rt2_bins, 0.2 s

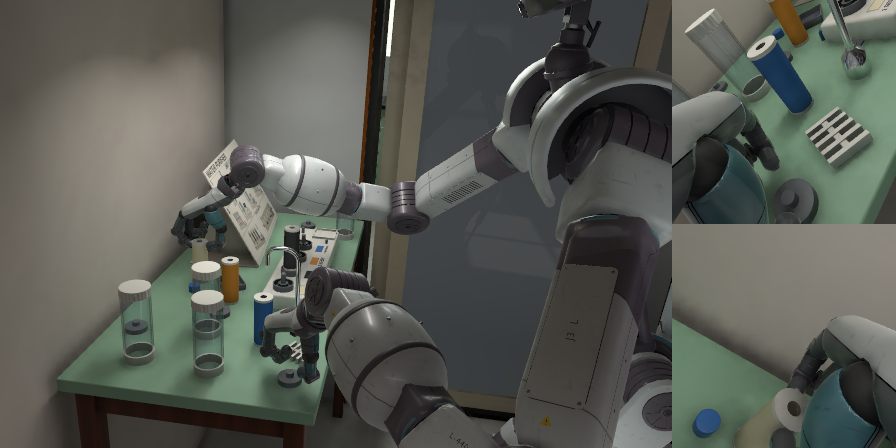R 857 -223 90, 0 0 -100, 100 0 0, 17, tips 25 31 133, 26 84 134, 9 54 86. L 531 137 25, 4 -2 -100, -86 50 -4, 29, tips 24 -24 133, 25 -92 135, 9 -54 93. Base. Camera 315 1028 663, 15 -93 -34, -98 -18 6

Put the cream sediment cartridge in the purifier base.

0 122 129 148 128 128 128 250 128 128 128 128 128 128 128 128 126 128 128 128 128 128 128 194 128 128 128 128 128 128 128 128 128 128 128 128
